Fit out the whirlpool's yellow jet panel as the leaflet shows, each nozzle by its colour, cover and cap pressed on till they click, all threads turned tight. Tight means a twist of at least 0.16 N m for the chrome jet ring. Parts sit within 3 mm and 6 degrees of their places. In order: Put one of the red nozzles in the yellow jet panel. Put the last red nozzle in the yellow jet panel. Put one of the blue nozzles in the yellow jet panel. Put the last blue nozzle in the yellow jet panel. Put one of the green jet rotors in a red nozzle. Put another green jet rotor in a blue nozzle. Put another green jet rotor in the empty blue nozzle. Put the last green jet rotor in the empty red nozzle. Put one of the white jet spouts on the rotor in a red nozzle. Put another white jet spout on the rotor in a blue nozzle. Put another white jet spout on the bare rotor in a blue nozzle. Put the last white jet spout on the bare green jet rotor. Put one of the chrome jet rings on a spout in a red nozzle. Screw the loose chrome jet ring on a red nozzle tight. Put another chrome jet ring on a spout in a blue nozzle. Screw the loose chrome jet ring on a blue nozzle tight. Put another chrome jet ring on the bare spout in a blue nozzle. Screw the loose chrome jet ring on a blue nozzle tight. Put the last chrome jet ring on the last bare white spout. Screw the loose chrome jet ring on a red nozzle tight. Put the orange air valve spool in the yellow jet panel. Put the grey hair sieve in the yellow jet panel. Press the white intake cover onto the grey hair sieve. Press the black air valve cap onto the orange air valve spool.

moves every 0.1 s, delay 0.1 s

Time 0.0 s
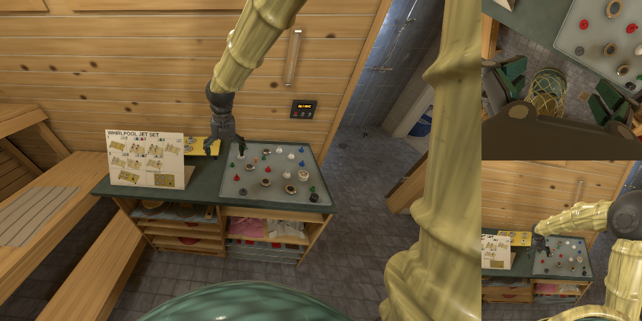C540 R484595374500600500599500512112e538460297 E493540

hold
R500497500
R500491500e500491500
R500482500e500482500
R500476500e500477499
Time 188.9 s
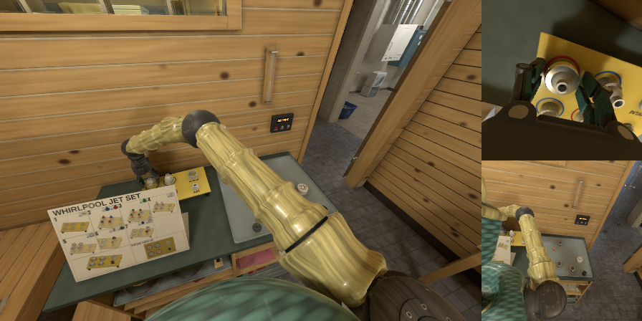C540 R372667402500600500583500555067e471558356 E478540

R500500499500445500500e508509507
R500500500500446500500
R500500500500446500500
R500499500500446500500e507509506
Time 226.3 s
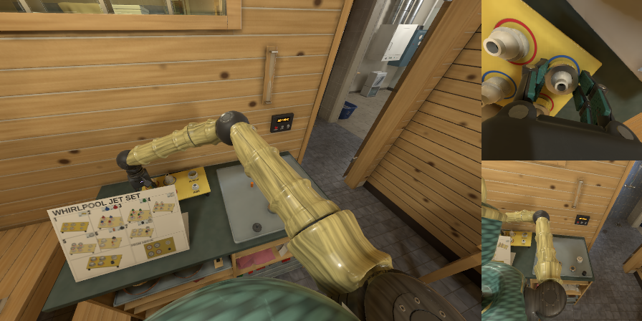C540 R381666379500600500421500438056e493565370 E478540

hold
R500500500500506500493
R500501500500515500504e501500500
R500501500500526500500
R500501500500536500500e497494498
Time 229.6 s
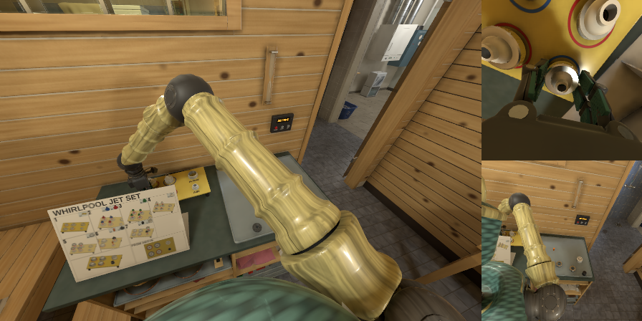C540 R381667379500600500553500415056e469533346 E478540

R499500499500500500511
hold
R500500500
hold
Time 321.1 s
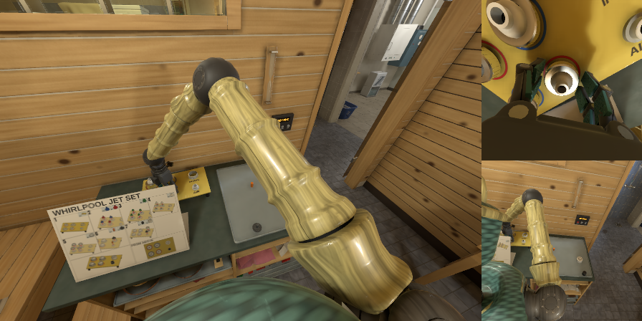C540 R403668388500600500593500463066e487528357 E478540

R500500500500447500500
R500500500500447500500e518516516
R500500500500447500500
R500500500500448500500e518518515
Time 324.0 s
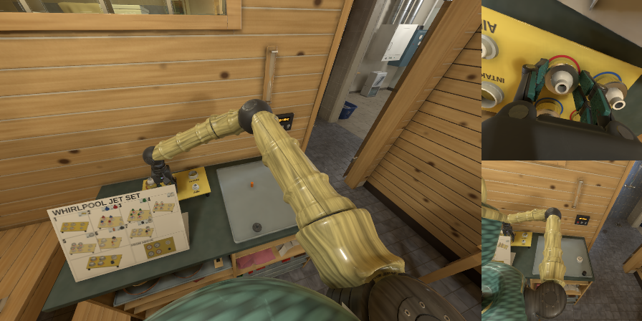C540 R403667388500600500408500462056e512557376 E478540

R500502500500528500500
R500502500500539500500e497494498
R500502499500547500500
R500502499500551500500e494489496
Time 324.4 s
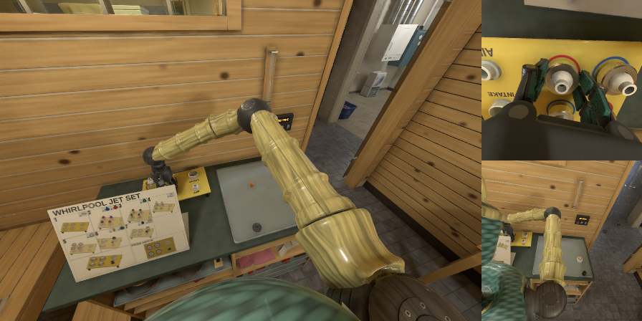C540 R403668388500600500400500509056e511555376 E478540

R500502499500552500500
R500502499500552500500e492488495
R499502499500553500500e493489495
R499502499500553500500
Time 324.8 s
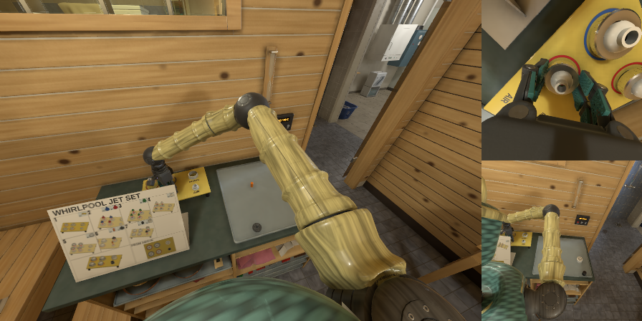C540 R403668388500600500435500576056e508550374 E478540

R499502500500553500500e491488494
R499502500500554500500
R499502500500555500500e488486492
R499502500500555500500
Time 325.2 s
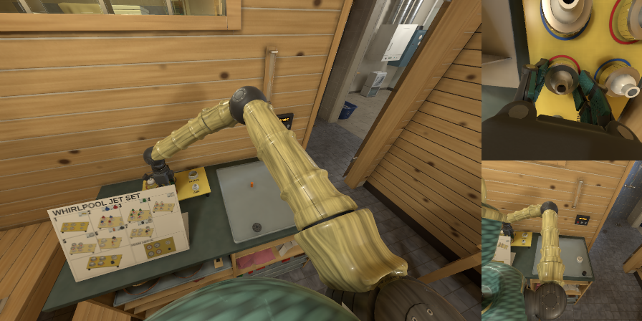C540 R403668388500600500509500600056e503543371 E478540

R498502500500555500500e485486490
R498502500500555500500
R498502500500555500500e483485488
R499502500500554500500
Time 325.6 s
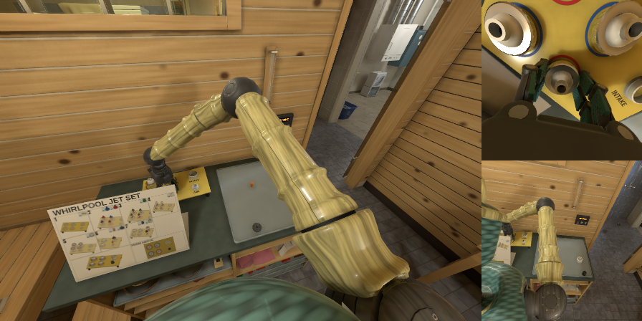C540 R403668388500600500579500561056e497536366 E478540

R499501501500554500500e482485486
R499501501500555500500
R499501501500555500500e479486483
R499501501500556499500
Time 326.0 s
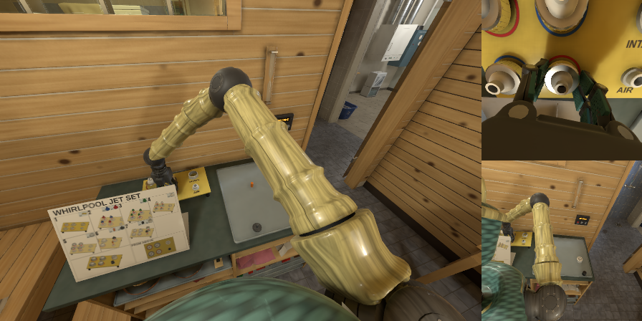C540 R403668388500600500599500485056e489530359 E478540

R499501500500555499500e478487481
R500501500500555499500
R500501500500555499500
R500501500500555499500e476490477
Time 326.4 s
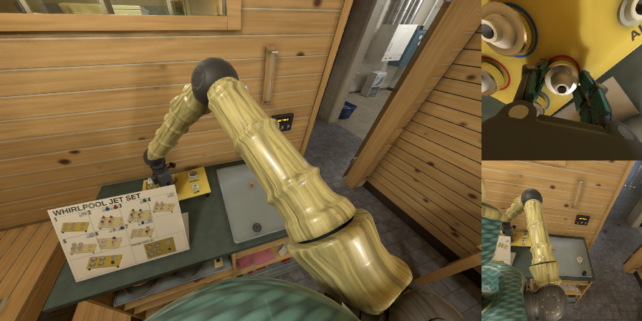C540 R403668388499600500557500418056e480524350 E478540

R500501500500553499500
R500501500500549499500
R501501499499541499500e483497484
R499500500500529500500
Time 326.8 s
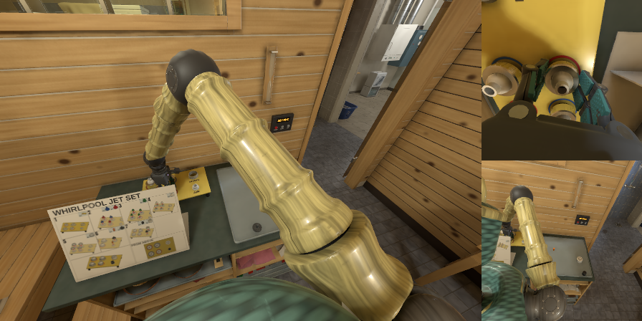C540 R403668388500600500487500401056e472521342 E478540

R500500500500518500500
hold
hold
R499500500500501500522
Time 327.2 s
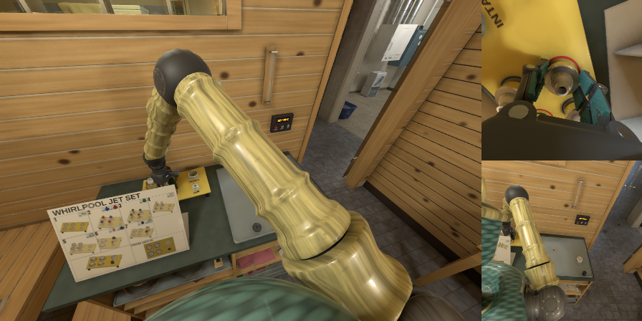C540 R403668388500600500467500405055e470521341 E478540

hold
hold
hold
hold
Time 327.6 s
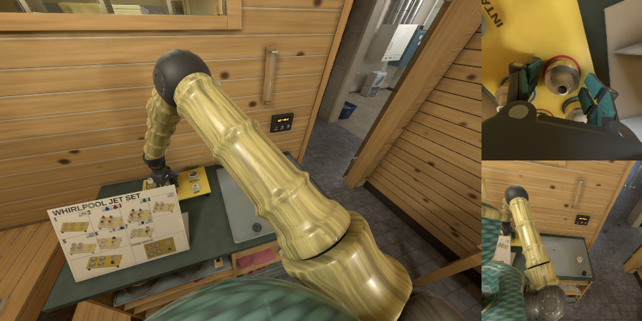C540 R403668388500600500467500406077e470521340 E478540

hold
R500494499
R501487499
R502475500500497500500
R504466501500494500500e515477498
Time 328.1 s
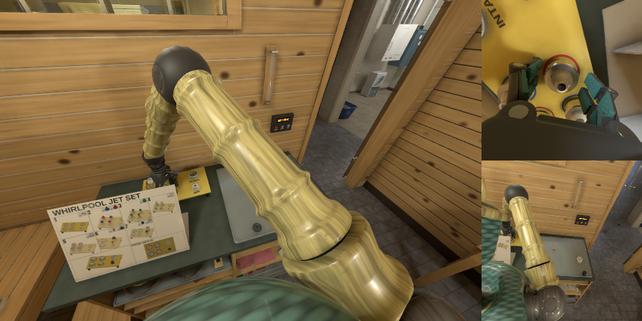C540 R403666387500600500466500406077e470519340 E478540

R510462502500489500500e523473501
R518464503500484500467e529473504
R529472506500480500500
R538483507499477500500
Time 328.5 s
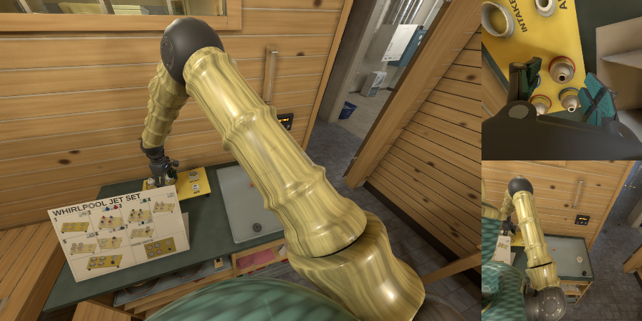C540 R409649389500600501485501401064e483506340 E478540

R546492509499475500500
R551497510500475500500e547490520
R552499510500476500500e549492520
R552500510500476500500e549494518
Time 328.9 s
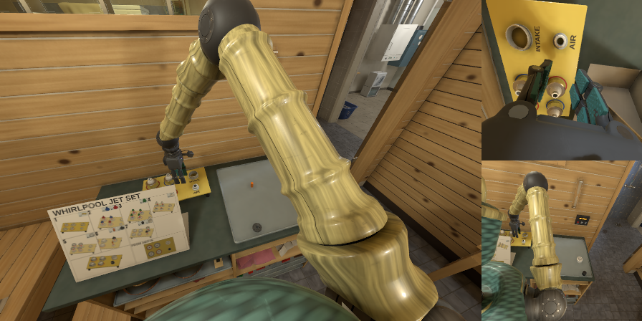C540 R426646392500600500517500401044e497501346 E478540

R552500510500476499500e548496516
R552500510500475499500e549497515
R552500510500475499500e551498514
R552500510500476499500
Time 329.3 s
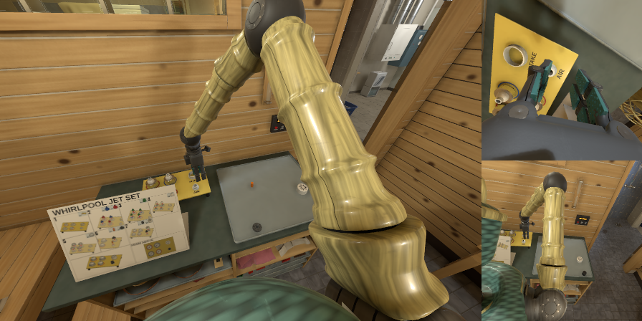C540 R451646397500600500555501417044e524498355 E478540

R552500510500476500500
R552499510500476500500e555503509
R552500510500476499500e556506508
R552501510500476499500
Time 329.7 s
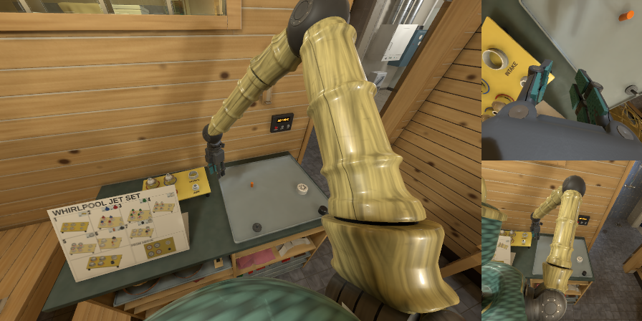C540 R474646402499600500581501442044e548500359 E478540

R551501510500476500500
R551501510500476500500e555510501
R550505510500476499500e553514501
R548510509500476499500e547517501
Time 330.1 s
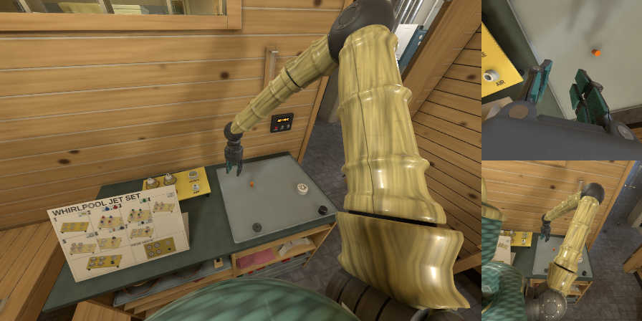C540 R497646406499600500597501475044e572504359 E478540

R541520508500476499500e538521504
R534527507500476499500e530524507
R524532505500478499500e519525509
R516532503500482500500
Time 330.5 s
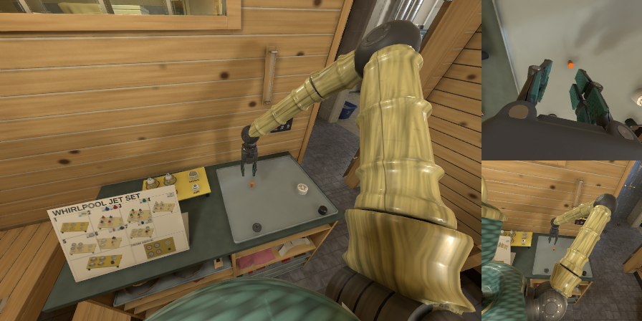C540 R513656410500600500599500511044e585514362 E478540

R509525502501487500500
R504515501501492500500
R500507499
hold
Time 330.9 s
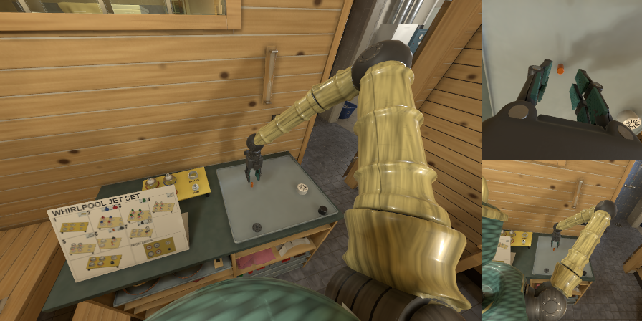C540 R517665410500600500596500528044e586519364 E478540

hold
hold
R500503500
R499506500500499500500
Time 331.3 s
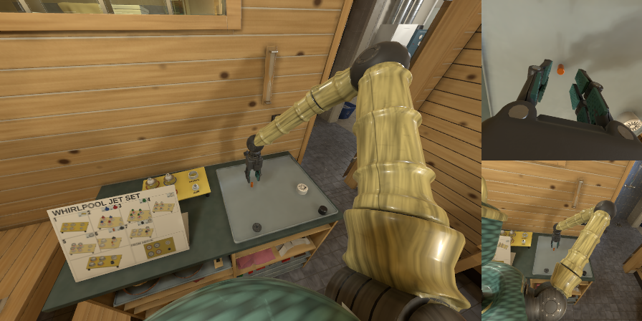C540 R517666410500600500596500527044e586519364 E478540

R499512499
R499516499e495509506
R499517499e494510507
R498514499e494508506
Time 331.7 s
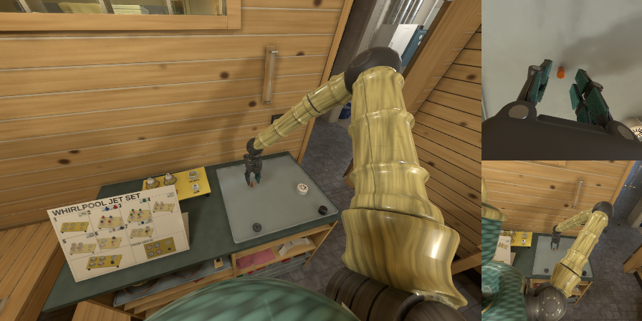C540 R517672410500600500596500528044e584523367 E478540

R499510499e496506504
R500506499e498504502
Re498502501
hold
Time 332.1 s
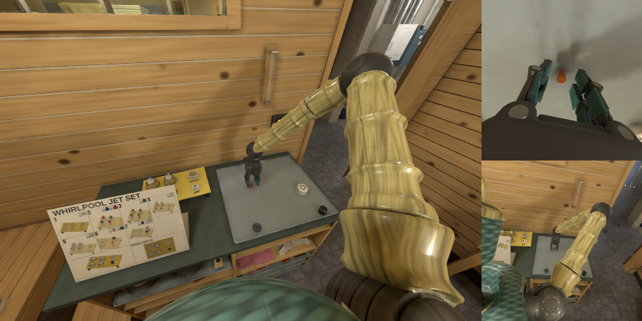C540 R516675410500600500596500528044e582525368 E478540

R499499500
R499499500500500500460
R499499500500500500460
R500500500500500500460
R500500500500500500474
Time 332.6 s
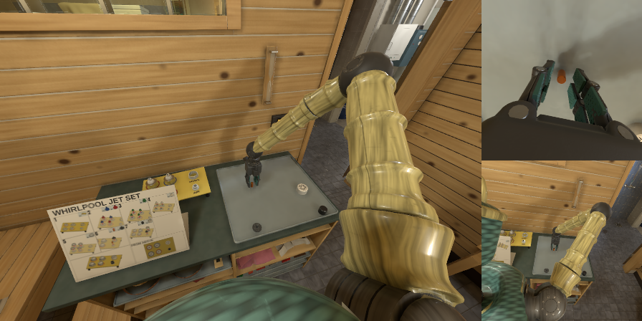C540 R516675410500600500596500528013e582525368 E478540

hold
hold
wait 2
R500494499
R499487499
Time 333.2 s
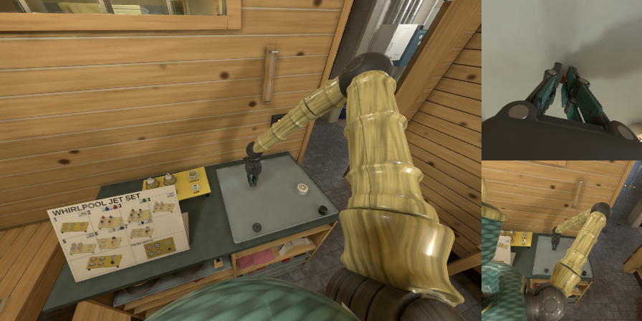C540 R516675410500600500596500528011e582525368 E478540

R498475499e508486491
R497465499e511482488
R492457498e509479486
R486455497e504478487
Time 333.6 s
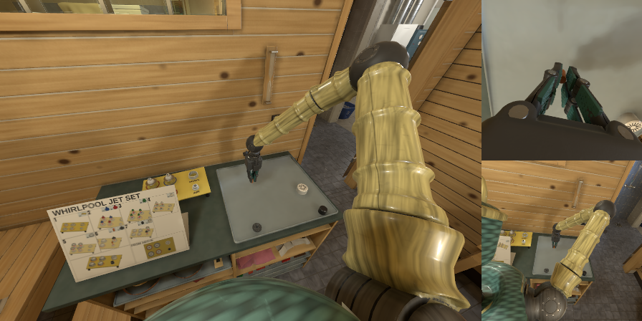C540 R515661410499600500596500528011e586517363 E478540

R476460496e494481491
R467467495e484484496
R459478493e473488501
R453486493e466492505
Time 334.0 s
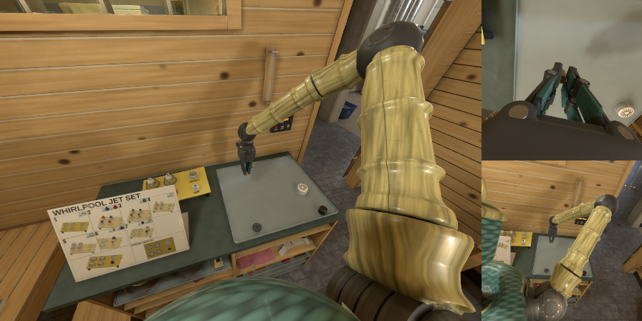C540 R504647408500600500596500528011e583511360 E478540

R449494492e461497507
R448497492e459500508
R448499492e458501507
R448499492e458502506
